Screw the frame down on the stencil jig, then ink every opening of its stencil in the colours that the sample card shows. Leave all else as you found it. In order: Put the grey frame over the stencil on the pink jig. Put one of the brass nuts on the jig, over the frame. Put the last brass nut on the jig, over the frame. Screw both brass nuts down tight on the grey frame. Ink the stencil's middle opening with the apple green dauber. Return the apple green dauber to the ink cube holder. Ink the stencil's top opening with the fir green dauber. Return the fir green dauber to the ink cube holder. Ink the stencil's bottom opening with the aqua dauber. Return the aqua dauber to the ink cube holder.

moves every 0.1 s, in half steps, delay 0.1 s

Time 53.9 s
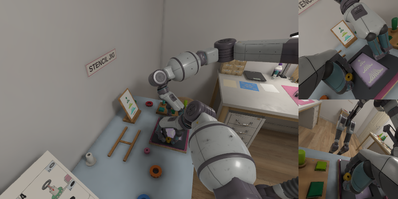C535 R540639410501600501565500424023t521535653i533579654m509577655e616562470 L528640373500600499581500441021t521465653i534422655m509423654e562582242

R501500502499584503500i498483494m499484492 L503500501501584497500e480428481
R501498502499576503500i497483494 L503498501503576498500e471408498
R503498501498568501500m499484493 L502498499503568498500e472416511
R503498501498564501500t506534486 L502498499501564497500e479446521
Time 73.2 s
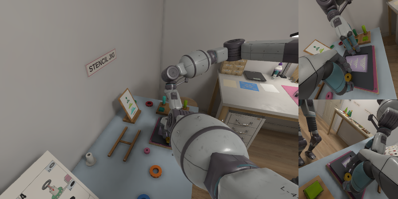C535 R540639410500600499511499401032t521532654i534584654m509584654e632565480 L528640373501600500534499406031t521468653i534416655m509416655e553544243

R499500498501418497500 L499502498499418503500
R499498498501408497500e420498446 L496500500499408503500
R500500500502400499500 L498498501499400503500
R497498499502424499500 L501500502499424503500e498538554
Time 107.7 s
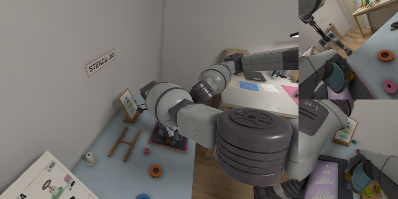C535 R540641410499600499429500571017t514539652i534576654m508576654e640584476 L529642374502600500414501552004t508452649i534423655m509432651e554557298

L494500494499500503500t517476492i496522493m499510496
Rt508522493i497488496m500491496 Lt515482494i497518494m499510495
R499500503501498497500t499504499i499497499m500499499 Lt511499501i499506497m499500499
Rt498500500i500499500m500501500 L491504496497496504500t507520504i500489499m500485501
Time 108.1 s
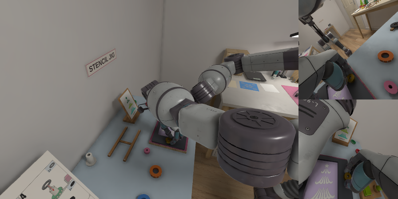C535 R540641410500600500429500571018t517538653i535577655m508575654e639585475 L530641374501600501415501553000t508445647i534425655m509430652e554557297

R499500503500498500500t498500500i500500499 Lt504532506i501483500m500482502
R500500500500496500500t499500500m500501500 L493504495498496501500t506534506i500483500m501480502
R500500500t499500499i499500500m500501500 L495504496498496501500t512527503
R502490503500496500500t500497499i499503500m500505500 L497488499498494501500t510509501i499497500
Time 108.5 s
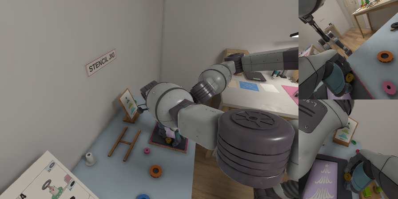C535 R540640411500600500427500569022t516535653i535579654m508577654e639584476 L529642374501600500414501551046t514476653i534408655m509410654e553557297

R509468511500496500500t502493499i499508500m500510500 L498456497498490501500t506499500
R514446517500496500500t505489500i499512500m500512501e514464522 L496434489500484500500
R517432522499496498500t505490501i500512500m500511501 L491430471501474502500
R517432522499496498500i500507500 L485448453500468500500e486472430
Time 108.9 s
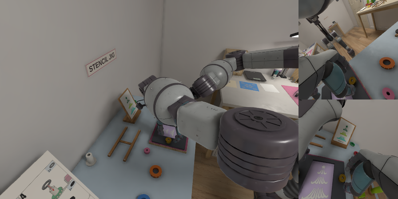C535 R542633413500600500426500567042t519527652i534589654m508588654e641581478 L528632372500600500410500543051t522479653i534407655m509406654e552553294

R515446519499496498500m501503500 L479472438500464500500t499499500e488484422
R510462513 L475486434499464498500e494492419
R504480507 L475494431501462497500e496500415
L478496432501462497500e498502414
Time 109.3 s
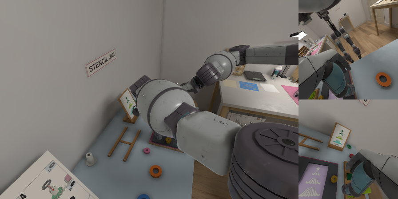C535 R545622417500600499424501565050t521522653i534593654m509593655e645573483 L524626360500600500402500519050t521478653i534407655m509406654e550549278

L478494432500464500500e502500414
L476492433500464500500e506498416
L476492433500464500500e509498417
L478494432500464500500e511498418
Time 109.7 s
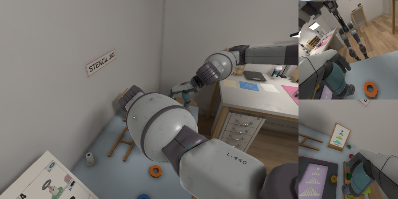C535 R545622417500600499424501565051t521522653i534593654m509593655e645573483 L519625346500600500400500492050t521477653i534407655m509406654e550549261

L477496430500464500500e514498419
L477494430502464499500e516496422
R500502500 L478494432502462499500e519498423
L480494436500464500500e521496427
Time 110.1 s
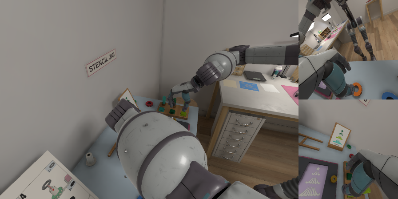C535 R545622417501600499424501565051t521522653i534593654m509593655e645573483 L515624332500600500406500467050t521477653i534407655m509406654e553548244

L481496442500468500500e519498436
L485496456500476500500e515498453
L492496477
hold
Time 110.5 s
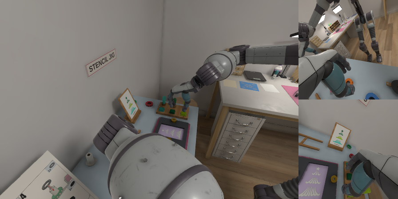C535 R545622417501600500424501565051t521522653i534593654m509593655e645573483 L511623321500600500415500448050t521477653i534407655m509406654e557548231

hold
hold
R516500525t501503500i500498500m500498500
R533502550t501504500i500499500
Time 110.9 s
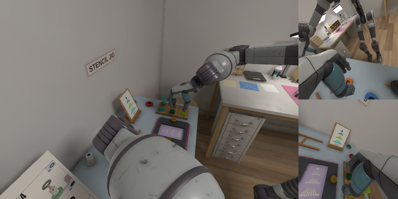C535 R545622417501600499424501565050t521522653i534593654m509593655e645573483 L511622321500600500415500448050t521477653i534407655m509406654e557548230

R545502571t501509499i500497500m499496499
R550502577t500501500i500498500m500499500
R552502581e590442534
R550504577e587440529
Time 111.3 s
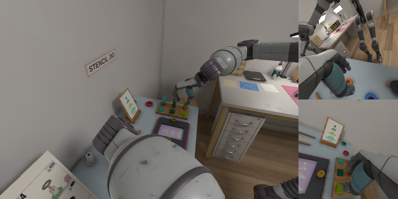C535 R554623431501600500424501565042t522528653i534591654m509590654e659567489 L511622321500600500415500448050t521477653i534407655m509406654e557548230

R540512563m500501500e572452522
R532524544t500499500
R516518525
R505508509
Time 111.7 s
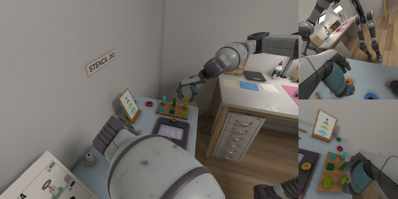C535 R562626443501600500424501565045t521526653i534590654m509591654e674557494 L511623321500600500415500448050t521477653i534407655m509406654e557548230

hold
R499500498
R500502500t500501500i500499500m500498500
R502514499t500505500i500496500m500495500
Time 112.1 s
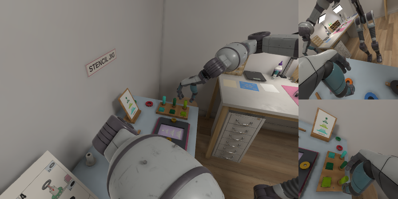C535 R562626443501600500424501565045t521525653i534590654m509591654e675557494 L511622321500600500415500448050t521477653i534407655m509406654e557548230

R504530500t500508500i500492500m500492500
R504536500t500510500i500490500m500490500
R503532501t500510500i500489500m500489500
R500518500t500510500i500489500m500489500
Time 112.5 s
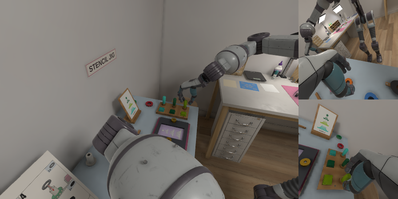C535 R563632443501600500424501565026t522534653i534581654m509581654e675558493 L511622321500600500415500448050t521477653i534407655m509406654e557548230

R500508500t500509500i500495500m500495500 L500500500
Rt500503500i500495500m500496500
Rt500504498i499497499m500497498
Rt502517494i498491497m499491496
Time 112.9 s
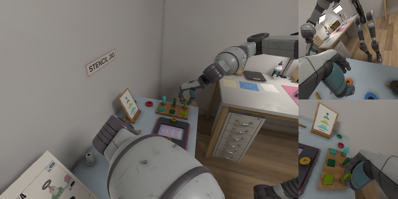C535 R563633443501600500424501565013t521541654i534574655m509574655e675559493 L511622321500600500415500448050t521477653i534407655m509406654e557548230

Rt503527489i497487495m499487494
Rt503525490m499489495
Rt503525491i498486495m499488495
hold
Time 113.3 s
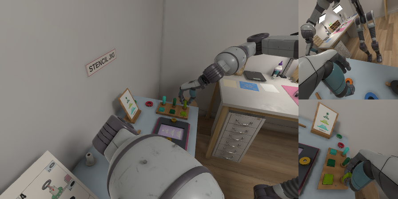C535 R563634443501600500424501565009t522543652i533574655m509572654e675559493 L511623321500600500415500448050t521477653i534407655m509406654e557548230

Rt502524491m499489495
Rt502522492m500490496
Rt502520493i497487495m500491496
Rt502519493m500492496
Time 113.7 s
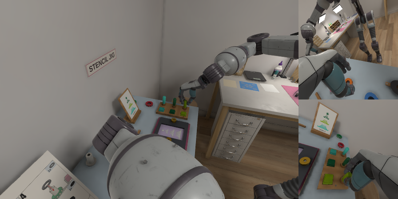C535 R563634443501600500424501565009t522543652i534573655m509571654e675559493 L511622321500600500415500448050t521477653i534407655m509406654e557548230

R502496499t501519494i497488496
R499478498t501518494m500493497
R498458497
R496448489t501517494
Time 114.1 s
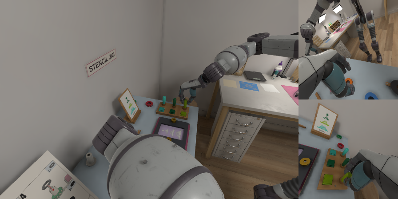C535 R563631443501600500424500565009t522543652i534574655m509571654e675559493 L511623321500600500415500448050t521477653i534407655m509406654e557548230

R493454474i498488496
R482474448
R475496431e436540483
R477518438
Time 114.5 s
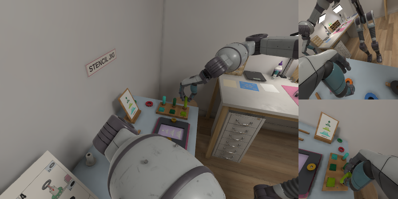C535 R561623436500600499424501565009t522543652i535573655m509571654e672559493 L512622321500600500415500448050t521477653i534407655m509406654e557548230

R486530459
R496526481
R500516496
R501510502
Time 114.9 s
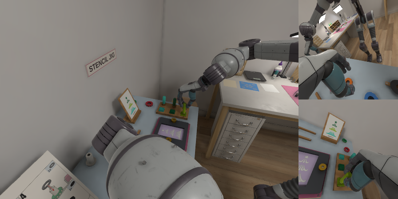C535 R558628429501600500424501565009t522543652i535573655m509571654e663566490 L511622321500600500415500448050t521477653i534407655m509406654e557548230

R500510500
R500510500
hold
R501510502
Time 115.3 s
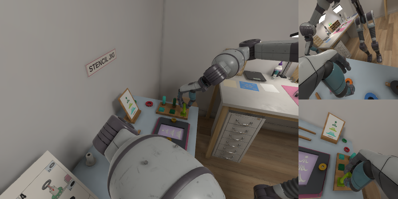C535 R558629429500600500424500565009t522543652i535573655m509571654e663567490 L511622321500600500415500448050t521477653i534407655m509406654e557548230

hold
Rt501519494i497488496
R500506500
R500500500
R500494500
R499486498
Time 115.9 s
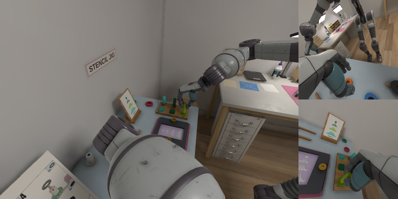C535 R558628428500600500424500565009t522543652i535573655m509571654e663567490 L511623321500600500415500448050t521477653i534407655m509406654e557548230

R491472484502500503500t501517494m499494497
R481462462504498507500
R463470434e426528470
R448486412
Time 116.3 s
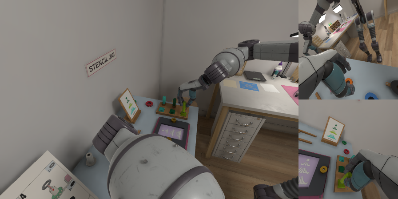C535 R556623425498600501424498565009t521543652i534573655m508571654e660568489 L511622321500600500415500448050t521477653i534407655m509406654e557548230

R441498402
R444502403
R448510412e403542437
R457520423e422534443
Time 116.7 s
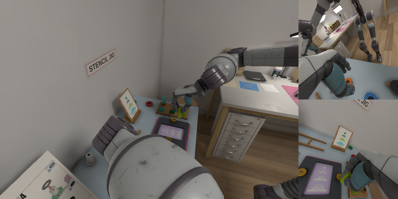C535 R545622407498600501424498564009t521543652i534573655m508571654e639578479 L511623321500600500415500448050t521477653i534407655m509406654e557548230

R475536452e458530462
R491544480e489524481
R500534500e504514495
R501512502e503504498
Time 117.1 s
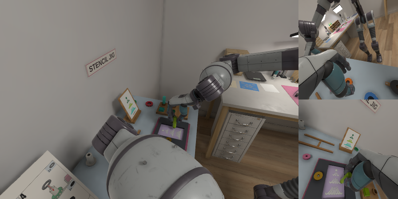C535 R539628396498600502424498565009t521543652i534573655m508571654e629584470 L511623321500600500415500448050t521477653i534407655m509406654e557548230

Re500498500
hold
R500502500
R501506502
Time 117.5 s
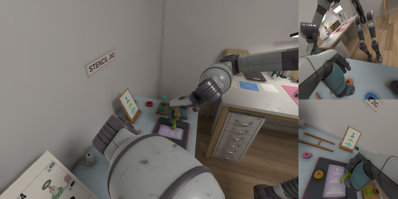C535 R539630396498600501424497565009t521543652i534573655m508571654e630585470 L511622321500600500415500448050t521477653i534407655m509406654e557548230

R502512503499500503500
R501514502
R502514499
hold
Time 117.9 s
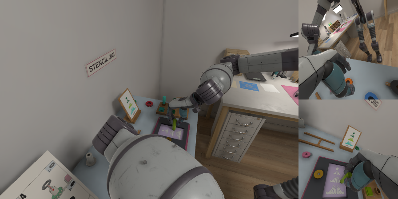C535 R539632397496600501424497565009t521543652i534573655m508571654e631585471 L511622321500600500415500448050t521477653i534407655m509406654e557548230

Rt503517495i497487495m500494498
R500502500t503518494i497486495
R500498500
R500504500
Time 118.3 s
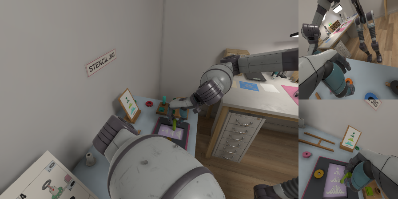C535 R539632396496600501424496565009t521543652i534573655m508571654e631586471 L511622321500600500415500448050t521477653i534407655m509406654e557548230

R500508500
R500508500
R500506500
R500498500
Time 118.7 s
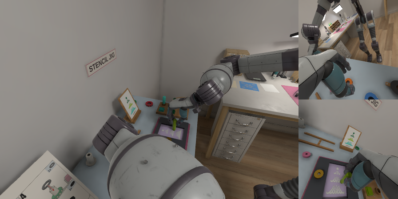C535 R539632396496600501424496565009t521543652i534573655m508571654e631586471 L511622321500600500415500448050t521477653i534407655m509406654e557548230

R497490499t503517495i497487495m500495498
R490490494
R482494489
R487502489
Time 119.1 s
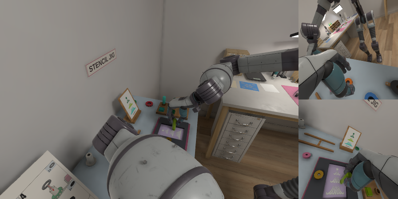C535 R538630396496600501424497564009t521542653i534573655m509571654e630586470 L511623321500600500415500448050t521477653i534407655m509406654e557548230

R494510494e493500495
R500514500t502516495m500496498
R501512502
R501508502
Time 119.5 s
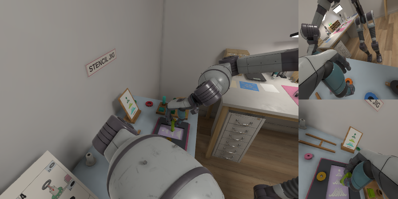C535 R536632395496600501424497565009t521542653i534573655m509571654e628586469 L511622321500600500415500448050t521477653i534407655m509406654e557548230

Rm500496499
R500502500
R500500500
R500504500
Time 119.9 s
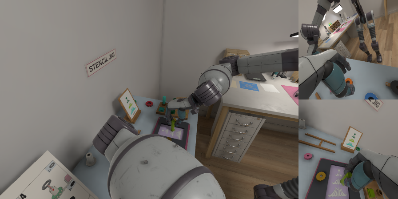C535 R537632395496600501424496565009t521542653i534573655m509571654e628586469 L511622321500600500415500448050t521477653i534407655m509406654e557548230

R500508500
hold
hold
R500498500
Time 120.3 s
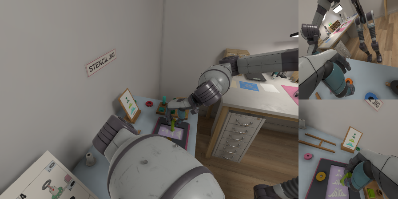C535 R537632395496600501424496565009t521542653i534573655m509571654e629586469 L511622321500600500415500448050t521477653i534407655m509406654e557548230

R502490499
R507490496
R512494493
R510502494t503515495
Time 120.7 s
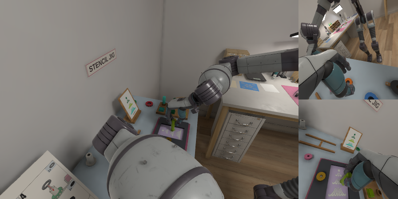C535 R537630394496600501424497564009t521542653i534573655m509571654e628586469 L511623321500600500415500448050t521477653i534407655m509406654e557548230

R505510497
R502514499
R500514500
R500508500
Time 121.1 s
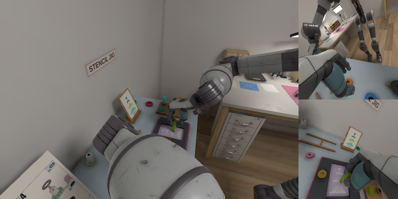C535 R539632394496600501424497565009t521542653i534573655m509571654e629587469 L511622321500600500415500448050t521477653i534407655m509406654e557548230

hold
R502502499t503517495i497487495
R500498500
R500504500
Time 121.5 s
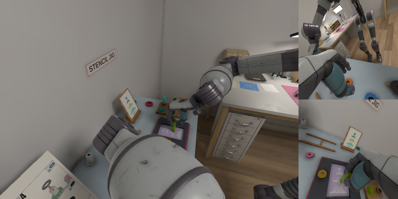C535 R539632394496600501424496565009t521542653i534572654m509571654e629587469 L511622321500600500415500448050t521477653i534407655m509406654e557548230

R500508500e498496501
hold
hold
R500498500
